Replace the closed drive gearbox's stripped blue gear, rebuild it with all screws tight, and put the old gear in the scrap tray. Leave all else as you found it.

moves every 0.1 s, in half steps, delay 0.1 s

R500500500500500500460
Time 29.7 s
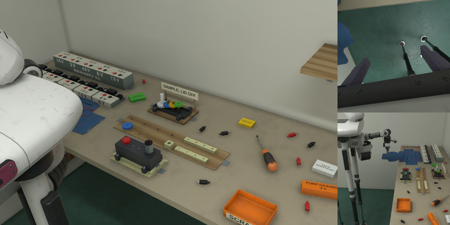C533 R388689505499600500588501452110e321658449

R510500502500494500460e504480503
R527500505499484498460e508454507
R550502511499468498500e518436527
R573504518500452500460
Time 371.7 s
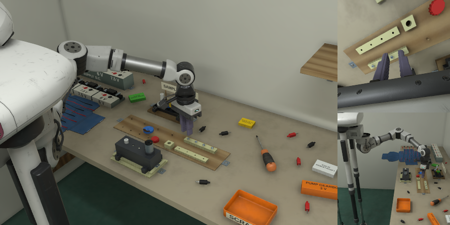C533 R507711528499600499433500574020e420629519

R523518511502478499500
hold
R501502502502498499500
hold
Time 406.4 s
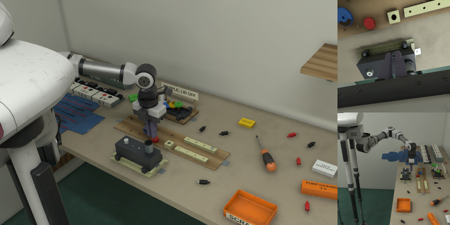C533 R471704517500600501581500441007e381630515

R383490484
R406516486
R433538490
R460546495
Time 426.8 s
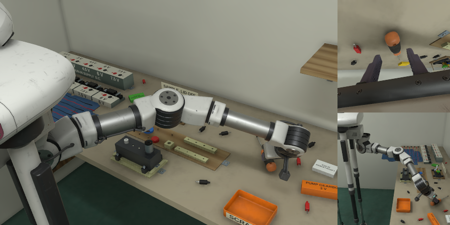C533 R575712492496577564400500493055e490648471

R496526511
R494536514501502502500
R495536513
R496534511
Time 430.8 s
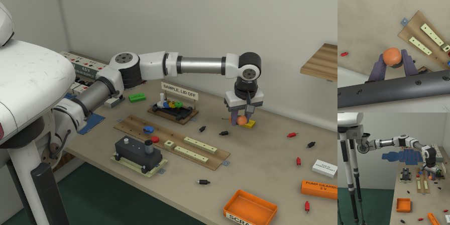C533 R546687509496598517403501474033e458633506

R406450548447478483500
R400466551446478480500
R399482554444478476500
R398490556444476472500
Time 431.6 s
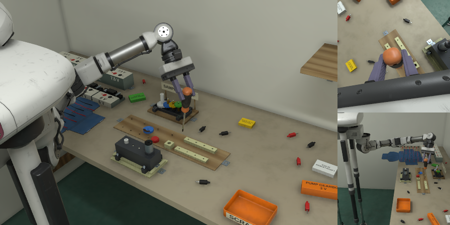C533 R505675530535578448417501445033e406654521

R416496552469486477500
R432512542483492488500
R446528531
R465536519
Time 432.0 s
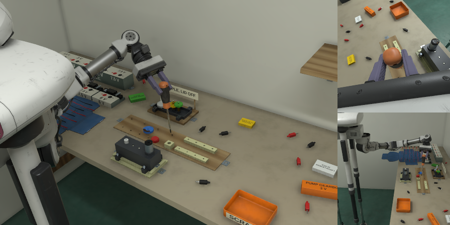C533 R485676542553557437423500436033e391666517

R481534511
R492522506
hold
hold
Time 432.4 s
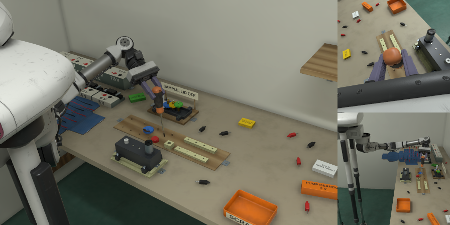C533 R481682544552558437423500436033e390668516

hold
R502502499500500500508
R502506499
R500508500
R500510500
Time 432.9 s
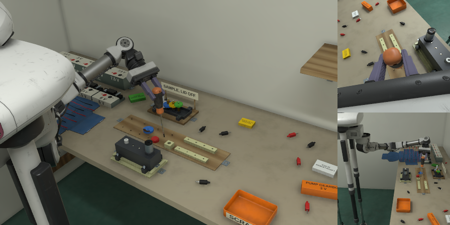C533 R481682544552558437423500436033e390669516

R500510500
R500510500
R500510500
R500510500
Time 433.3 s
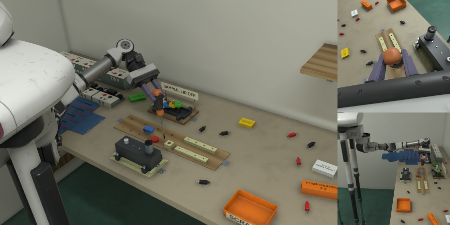C533 R481684544552558437423500436033e390670516

R500500500
hold
hold
hold
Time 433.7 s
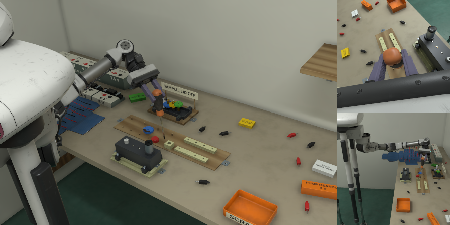C533 R481684544552558437423500436033e390670516

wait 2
R500502500
R498504501
R493506508
R488508517501500502500
R484512521512500510500
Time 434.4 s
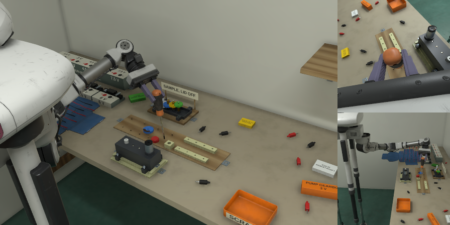C533 R481684545552557437423500436033e389670516

R484514521523500520500
R486514516527500524500
R488512512527500524500
R493510508527500524500
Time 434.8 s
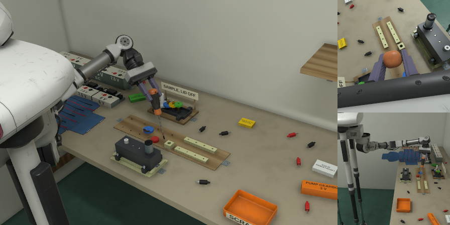C533 R477686549546570446423501436033e388664517

R497508504530500525500
R499508503530500525500
R499506503529500524500
R499506503528500522500
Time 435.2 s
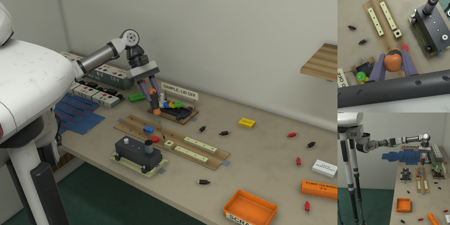C533 R476688550529588464423499436033e388654518

R501506502528500522500
R501504502520500513500
hold
hold
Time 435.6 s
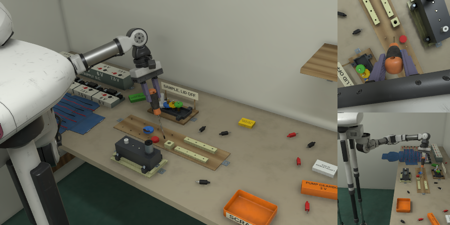C533 R476688550518596478423500436032e388649519

hold
R500490500500500500490
R502476499501500502500
R507462492507500505500
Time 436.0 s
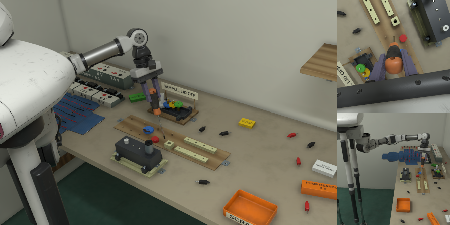C533 R476687550518596478423500436032e388648519

R512456483512502510500
R508448476514504511500
R499444470514506511500
R481452460515506513500e481442489
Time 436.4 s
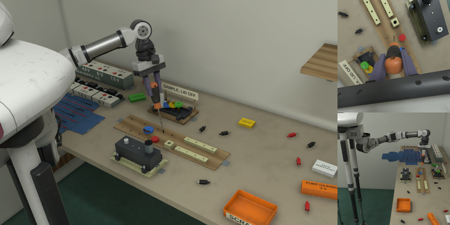C533 R478679547512598485422500437031e390641519

R466464454515506513500e465442484
R460474450516506510500e460452482
R457476452514508511500
R452476461508508507500e458464478
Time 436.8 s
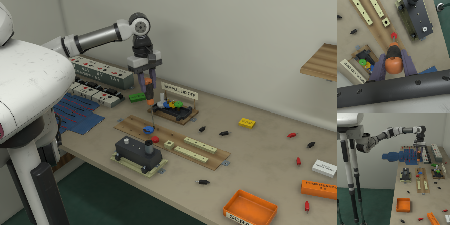C533 R471670537502600498419501442031e382628515

R447474468502506504500e448456470
R443476470500506500500e444464467
R445480469500506500500
R450490462499506498500
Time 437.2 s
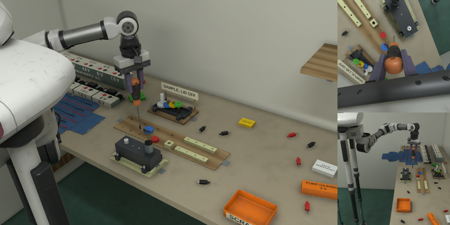C533 R460665530500600501416500446031e371621509

R457498457500506500500
R466504461498506501500
R477504471498506501500
R488504484
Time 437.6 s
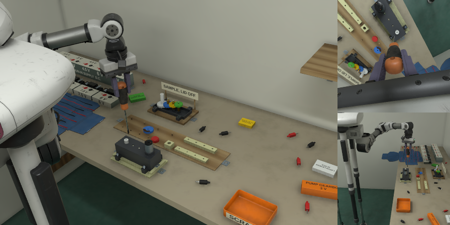C533 R452664522500600500414500449031e364622505

R496502495500502500500
R500500500
hold
hold
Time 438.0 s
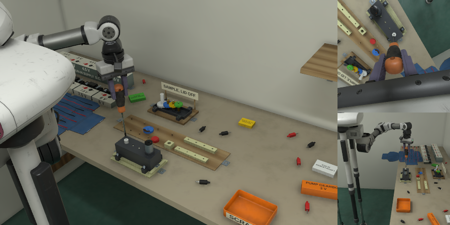C533 R450665520500600500413500451031e362622504

R500504500
R500508500
R499510498
R497510499
R498510501
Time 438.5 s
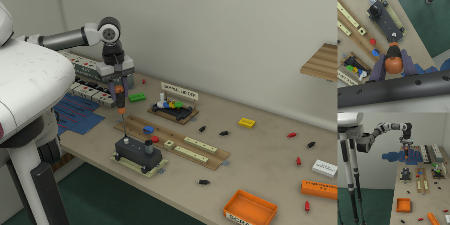C533 R450667520500600500413500451031e362623504

R500510500
R500510500
R500510500
R500510500
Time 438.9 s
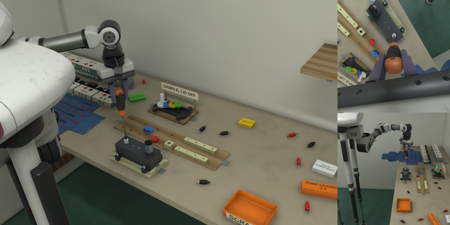C533 R450669520500600500413500451031e361624504

R500510500
R500510500
R500510500
R500510500
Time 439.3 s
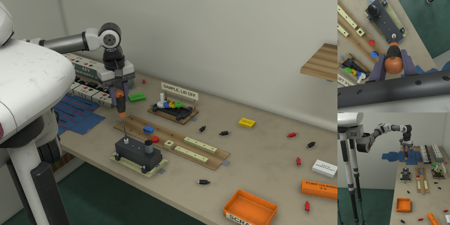C533 R450671520500600500413500451031e361625504

R500508500
R500500500
hold
hold
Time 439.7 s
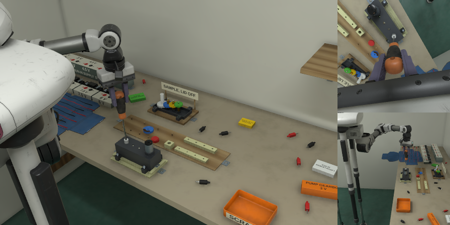C533 R450672520500600500413500451031e361625504

hold
hold
hold
R500504500
R500508500
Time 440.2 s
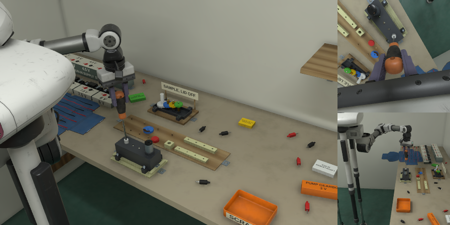C533 R450672520500600500413500451031e361625504

R500512500
R500514500
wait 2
R501512502
R501508502
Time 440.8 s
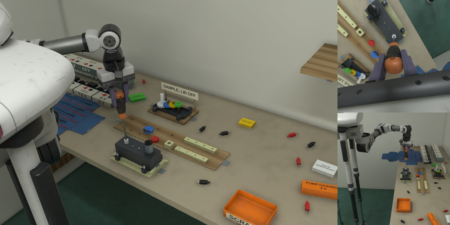C533 R450672520500600500413500451031e361625504

R500506500
hold
R500502500
R500500500
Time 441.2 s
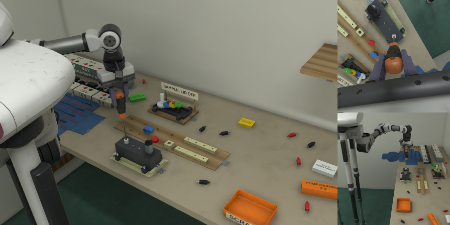C533 R450672520500600500413500451031e361625504

hold
hold
R500490500
R500480500
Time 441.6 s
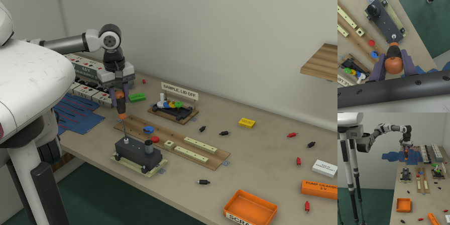C533 R450672520500600500413500451031e361625504

R500474500
R501474502
R507480514
R516488528
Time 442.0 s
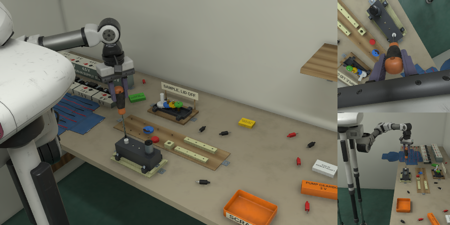C533 R451666521500600500413500451031e362622504

R526496543
R533500555
R538500559
R537502558
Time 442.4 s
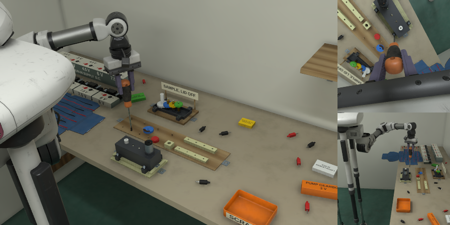C533 R457665532500600500413500451031e370622508

R528514549
R522526536
R511534519
R505534506e502526508
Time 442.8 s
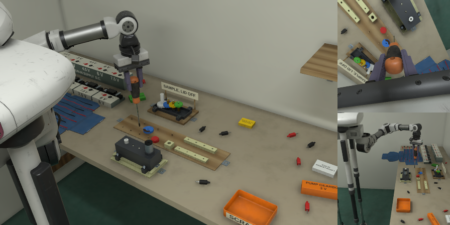C533 R462670540500600500413500451031e376624512

R500522500e497518504
hold
hold
hold
R501486488
